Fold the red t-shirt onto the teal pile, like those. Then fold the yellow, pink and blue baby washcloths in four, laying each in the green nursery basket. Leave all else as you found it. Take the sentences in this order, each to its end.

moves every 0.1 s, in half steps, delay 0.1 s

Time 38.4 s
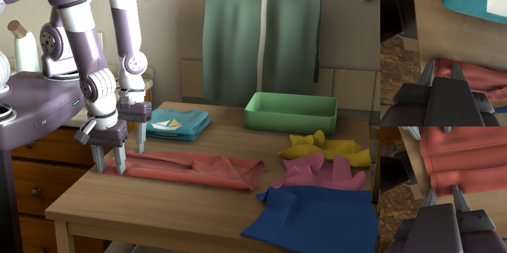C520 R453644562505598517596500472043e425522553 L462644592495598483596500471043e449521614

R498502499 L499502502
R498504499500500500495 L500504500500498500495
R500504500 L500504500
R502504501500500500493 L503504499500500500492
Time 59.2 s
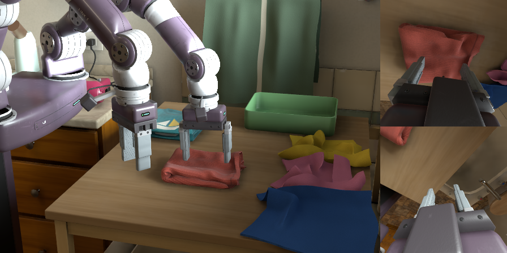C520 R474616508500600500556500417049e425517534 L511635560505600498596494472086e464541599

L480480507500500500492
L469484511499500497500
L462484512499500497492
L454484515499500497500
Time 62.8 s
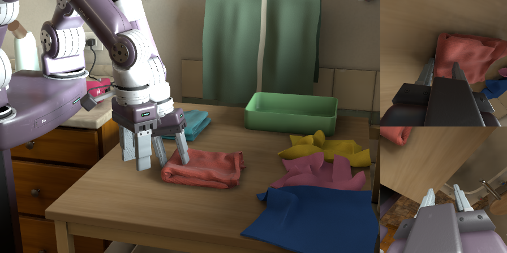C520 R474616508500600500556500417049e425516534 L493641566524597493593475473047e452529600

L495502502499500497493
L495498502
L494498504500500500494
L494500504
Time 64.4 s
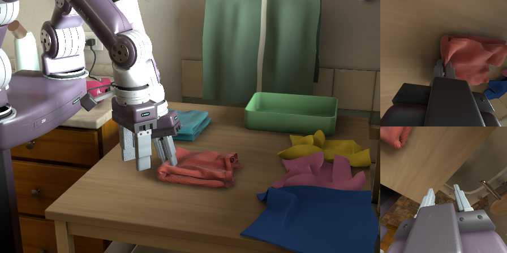C520 R474616508500600500556500417049e425516534 L489643566525596493593474473009e450529599

hold
hold
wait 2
R499494502 L498498504
R499482502e502486501 L498488504e503488497
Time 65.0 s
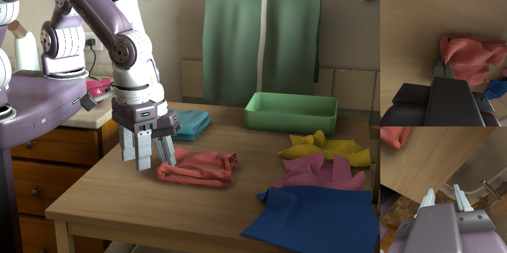C520 R474616508500600500556500417049e425516534 L489643566525597492593474473007e450529599

R499466502e503468499 L497472503e503472497
R497454501e502456501 L497454501e501456498
R497444503e497452501 L497444501e499448502
R499442502e497452501 L499444502e499450502
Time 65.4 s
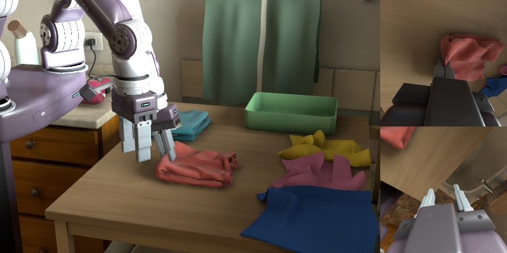C520 R474610508500600500556500417049e425510534 L489637567525597493593474473007e450523599

R499448502e502454501 L499448502e499454502
R499456502e503458499 L499454502e500456500
R498456504e502458501 L499456502e501458498
R498456504e502458501 L499456502e501458498
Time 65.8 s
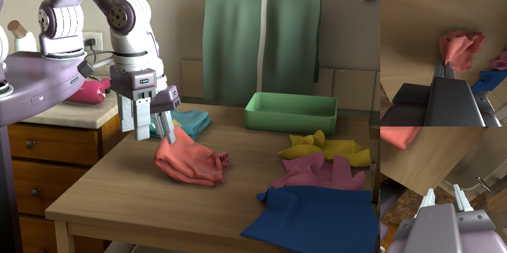C520 R474599508500600500556500417049e424500534 L489626567525597492593474473007e450513600

R497460501e503458499 L499460502e502460496
R497472501e508466497 L497472503e504470495
hold
L499496502
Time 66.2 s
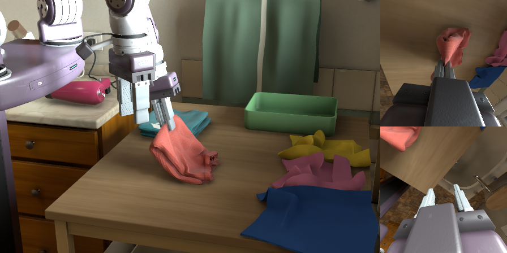C520 R474592508500600500556500417049e425492534 L489618567525597493593474473007e450505599

hold
hold
hold
hold
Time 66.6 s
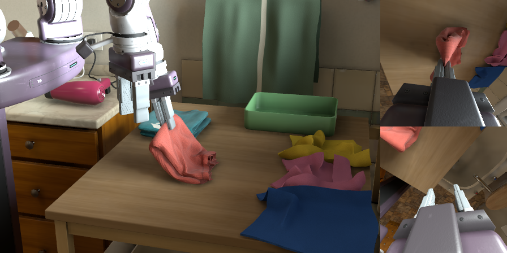C520 R474591508500600500556500417049e425491533 L489618567524597493593474473007e451504599

L504488500
L513476499501502503500
L520464498501502507500
L522460499503504508500
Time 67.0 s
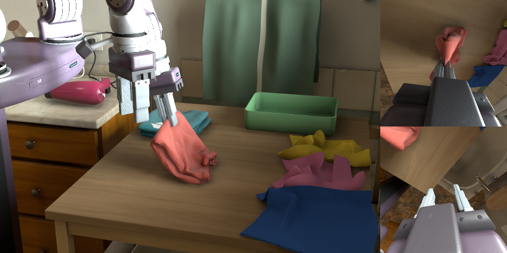C520 R474591508500600500556500417049e425491533 L491615566523597493593476472007e451503600

L520454498503506508500
L520452500503506508500
L514452502502506510500
L509454504502508510500
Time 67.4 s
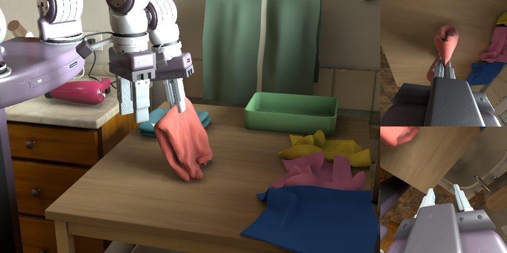C520 R474591508500600500556500417049e425491533 L496606566517598494593482468007e452500603

L507454509502510510500
L506454518504514510500
L507452525504520510500
L508452532504524510500
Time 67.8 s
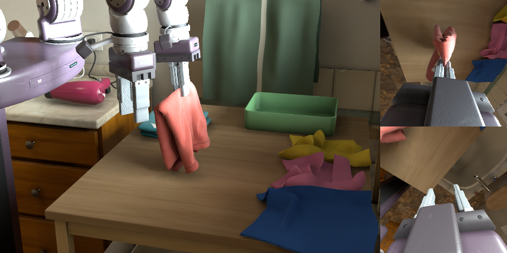C520 R474591508500600500556500417049e425491533 L497596568509600496591490459007e452497607

L510454539507528509500
L511458546507530509500
L513466547506530507500
L510476548503530503500
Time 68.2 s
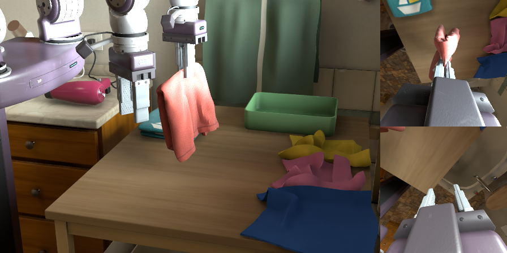C520 R474591508500600500556500417049e425491533 L500587576502600498581498441006e452493612

L509486551501530503500
L508492553502530501500
L504496558502530501500
L499496565502532501500
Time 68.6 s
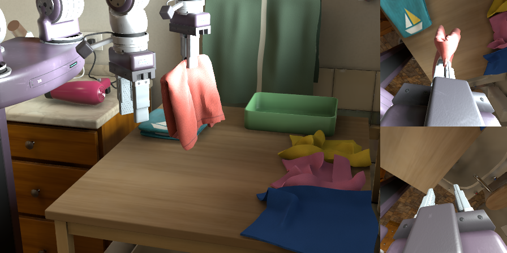C520 R474591508500600500556500417049e425491533 L502584587500600499566500425006e453491618

L496496570500532500500
L495496574501532498500
L493496578501534498500
L491496579502534501500
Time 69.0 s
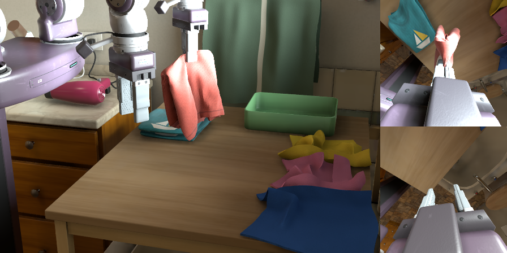C520 R474591508500600500556500417049e425491533 L501584601500600499546499411006e451487625

L491496579502532501500
L490496576502530501500
L490496574502528501500
L492498570503528499500
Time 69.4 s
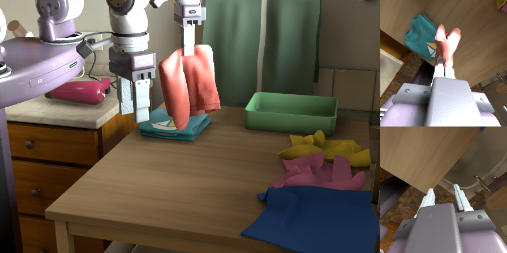C520 R474591508500600500556500417049e425491533 L500584618500600499524499403006e448484633

L492498566503526499500
L491498561500522500500
L494498556500520500500
L496498555502520501500
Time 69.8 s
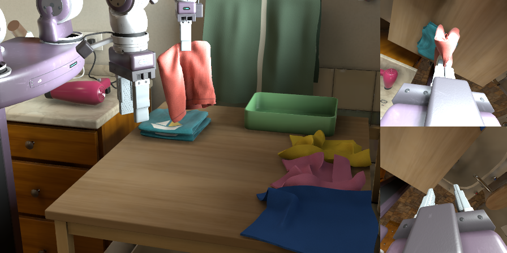C520 R474591508500600500556500417049e425491533 L499584631500600499506499400006e446482639

L496500555502518501500
L494502554502518501500
L494502554503518499500
L495502552501518498500
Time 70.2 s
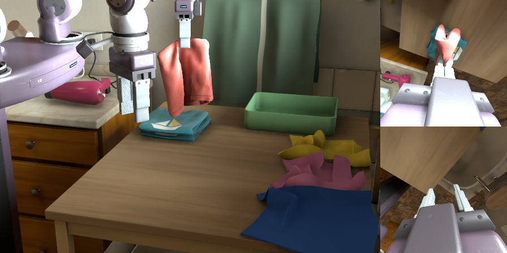C520 R474591508500600500556500417049e425491533 L498584643500600499492499400006e446482644

L496502550500516500500
L497502549502514501500
L497504544503514499500
L496504540501514498500
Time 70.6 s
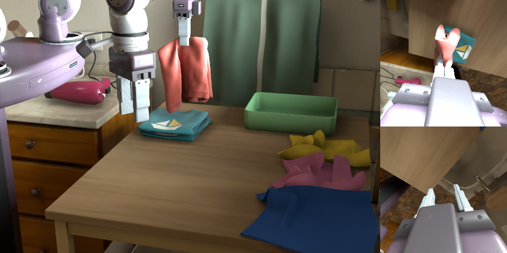C520 R474591508500600500556500417049e425491533 L498585653500600500481500402006e446482648

L495502533500512500500
L495500528502508501500
L497500523502506501500
L498500514
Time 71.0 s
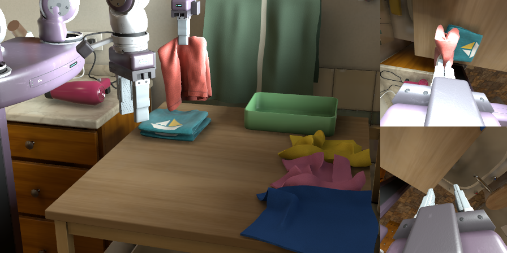C520 R474591508500600500556500417049e425491533 L497586660500600500473500404006e447483651

L497500507501502498500
hold
L498498499
hold
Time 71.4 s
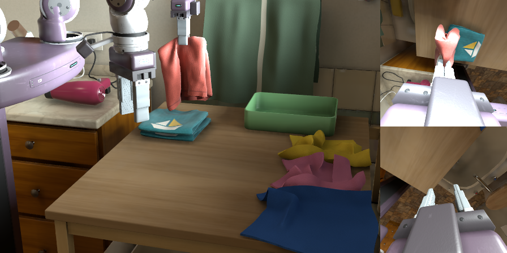C520 R474591508500600500556500417049e425491533 L497586661500600500472500404006e447483652

hold
hold
hold
L496498498
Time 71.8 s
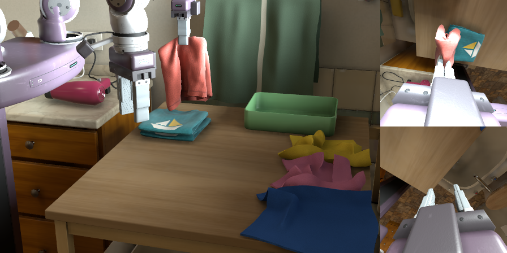C520 R474591508500600500556500417049e425491533 L497586661500600500472500404006e447483652

hold
hold
hold
hold
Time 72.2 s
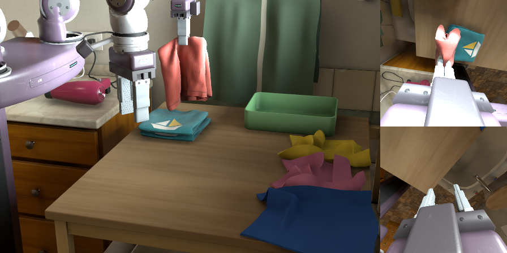C520 R474591508500600500556500417049e425491533 L497586661500600500472500404006e447483652

hold
hold
hold
hold
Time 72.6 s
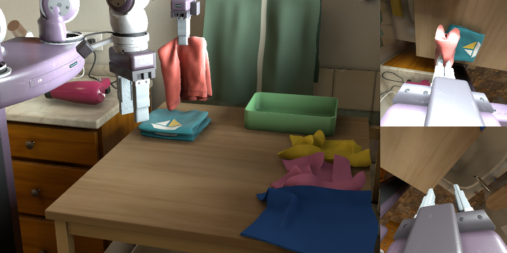C520 R474591508500600500556500417049e425491533 L497586661500600500472500404006e447483652

hold
hold
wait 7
L502498516499500502500
L506498531501500503500
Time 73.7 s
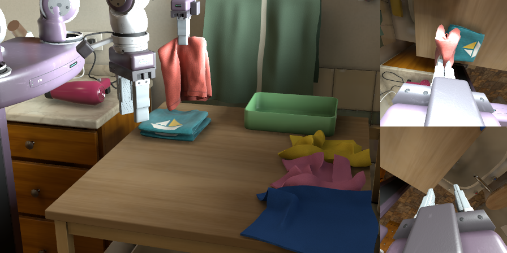C520 R474591508500600500556500417049e425491533 L497586661500600500472500404006e447483652

L511502541502500505500
L511504546
L511504546502500505500
L511504546502502505500
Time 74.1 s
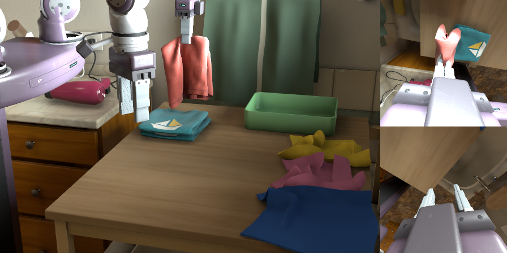C520 R474591508500600500556500417049e425491533 L500587669497600500472500404006e450485656

L511504541502500505500
L509504536502500505500
L504506528504500506500
L502508516
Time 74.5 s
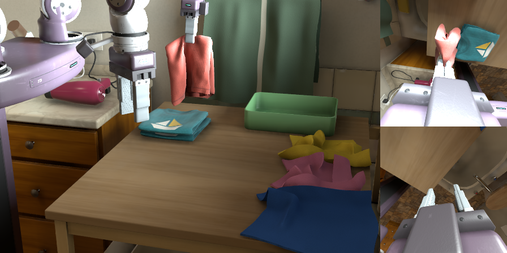C520 R474591508500600500556500417049e425491533 L502588678492600501472499404006e455489660

L498510504503500503500
L496514494504500506500
L494518484507502505500
L492524477507500505500
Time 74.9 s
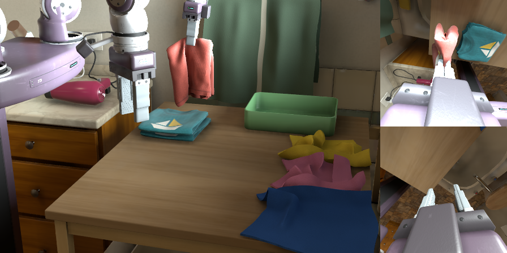C520 R474591508500600500556500417049e425491533 L503591680488599504472500404006e458491661

L489526474506500502500
L490526472506500502500
L488524471508500501500
L489524469506500500500
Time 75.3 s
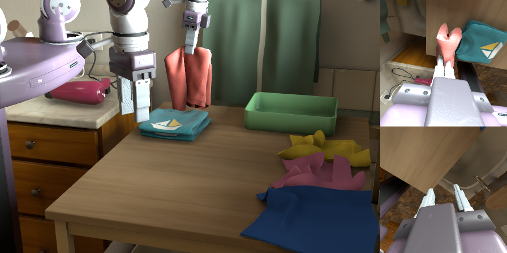C520 R474591508500600500556500417049e425491533 L501596675486599508472504404006e461493658

L489522469507500499500
L488520471508500497500
L490516472509502495500
L489516469509502495500
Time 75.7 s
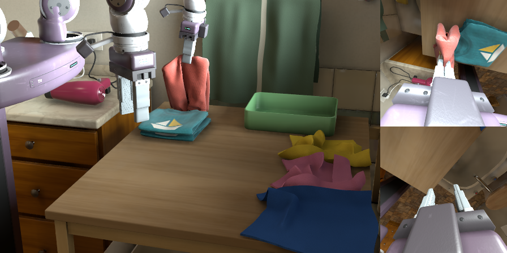C520 R474591508500600500556500417049e425491533 L499602668486598514473510404006e462494653

L489516469509500495500
L490516467510500496500
L488516467510500496500
L488516467511502494500
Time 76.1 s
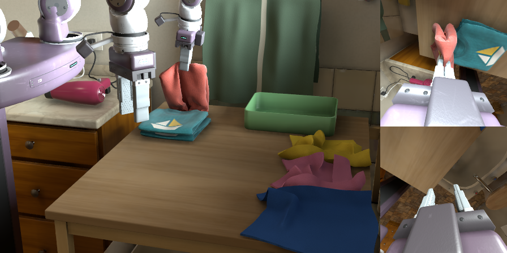C520 R474591508500600500556500417049e425491533 L497606662490597521472518405006e463494647

L487516469511502494500
L487514469511500494500
Re501502498 L488516467512500492500e509506463
L489518465512502492500
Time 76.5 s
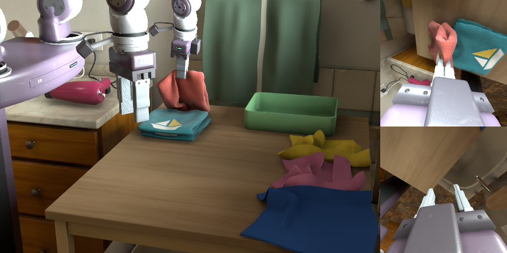C520 R474591508500600500556500417049e425491533 L495610655494595530473527408006e463496641

L487520464514502493500
L486520461515502491500
L487518464515502491500
R497498501 L487516469514502493500
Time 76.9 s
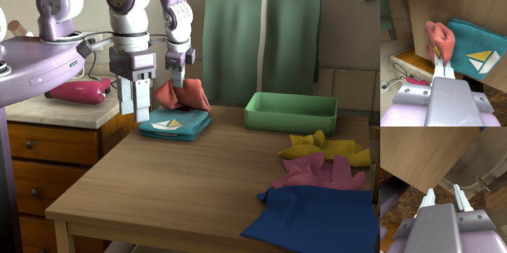C520 R474591508500600500556500417049e425491534 L493614647500592539474538411006e464499631

L490514476511500494500
L494510484507500494500
L495504491
hold
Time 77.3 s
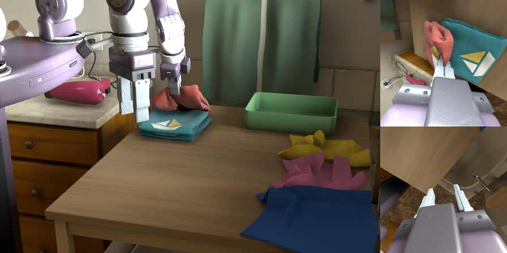C520 R474591508500600500556500417049e425491534 L491617641505588547475547415006e465503623

hold
hold
hold
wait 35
L498502495504500500500
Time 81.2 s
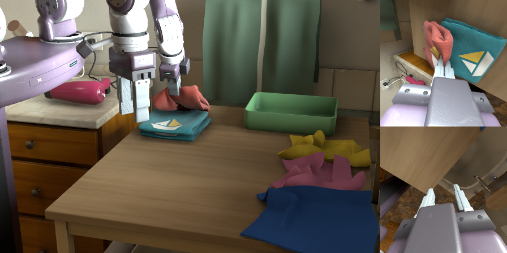C520 R474591508500600500556500417049e425491534 L491617641505588547476547415006e464503623

L495506487508502497500
L493508482509502495500
L492510479509502495500
L492512477509502493500
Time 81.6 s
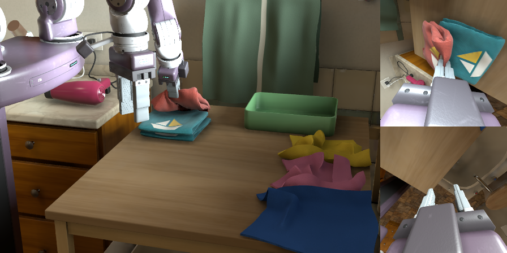C520 R474591508500600500556500417049e425491534 L491619638507586551476551417006e464505619

L490512476511502494500
L490514476511502494500
L491514475511502494500
L490512476511502494500
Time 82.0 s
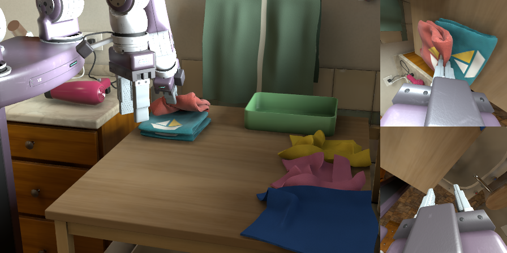C520 R474591508500600500556500417049e425491534 L489622633512581557477558422006e463510611

L492512479510502496500
L493512482509502495500
L493512482509502495500
L493514480511502494500
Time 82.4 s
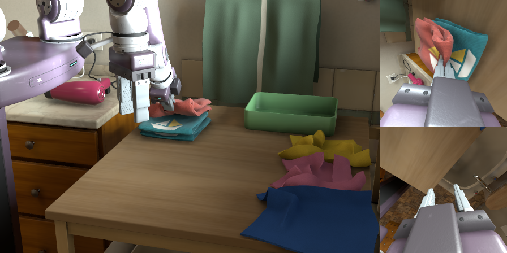C520 R474591508500600500556500417049e425491534 L488625628515576563479565427006e462515604

L493514482511502494500
L493514482510502496500
L493514482509502495500
L495512485509502495500
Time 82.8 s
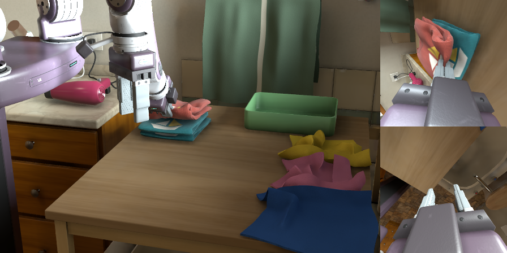C520 R474591508500600500556500417049e425491534 L486628623519570569480572433006e460522597

L496510490508502497500
Re503504499 L495508491505500498500e503518477
Re500504500 L496506494503500497500e506512481
hold
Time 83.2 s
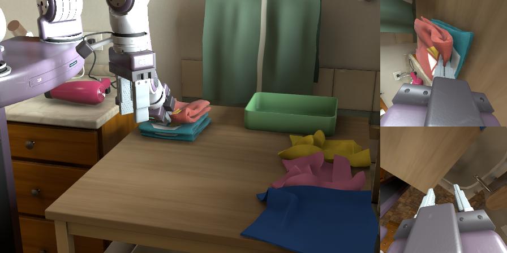C520 R474591508500600500556500417049e425491534 L486630620521565573482576437006e460527592

hold
hold
hold
L499498502502500501500
hold
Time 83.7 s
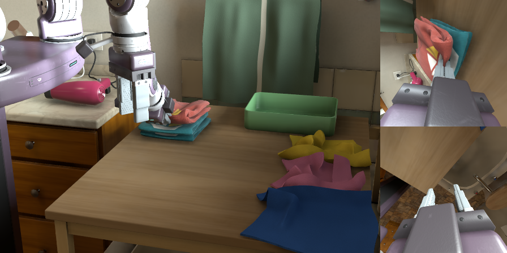C520 R474591508500600500556500417049e425491534 L485631620522565573483576438006e460528591

L499500497498498499500
L495502496496496500500
L496502494495496502500
L496504494495496502500
